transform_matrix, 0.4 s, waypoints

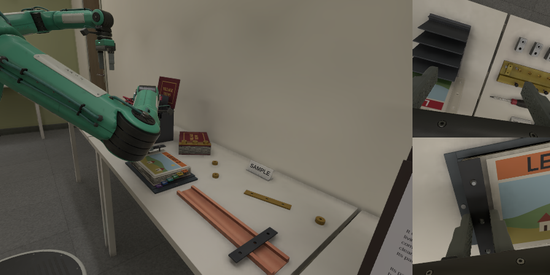R 535 -190 70, -1 0 -100, -11 -99 0, 23. L 544 198 363, 0 0 -100, 0 100 0, 110. Base. Camera 97 -930 395, 69 66 -31, 70 -71 6
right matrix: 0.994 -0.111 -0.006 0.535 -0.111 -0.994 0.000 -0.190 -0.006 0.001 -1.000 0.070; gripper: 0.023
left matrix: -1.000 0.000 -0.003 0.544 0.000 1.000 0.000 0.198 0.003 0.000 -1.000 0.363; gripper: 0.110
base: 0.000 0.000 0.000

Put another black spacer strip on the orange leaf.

right matrix: 0.994 -0.111 -0.004 0.534 -0.111 -0.994 0.000 -0.190 -0.004 0.001 -1.000 0.066; gripper: 0.000
left matrix: -1.000 0.000 -0.001 0.543 0.000 1.000 0.001 0.198 0.001 0.001 -1.000 0.363
